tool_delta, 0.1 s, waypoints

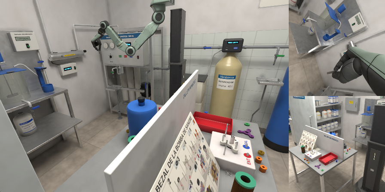R -497 97 1597, 2 93 36, -100 1 3, 0, tips 20 46 148, 22 67 150, 8 54 75, -14 52 68. Base. Camera 576, -2 38 92, 100 5 0

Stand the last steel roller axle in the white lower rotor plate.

R500489493499500500500t502511497i502489496m500500500r500499500 B431500501
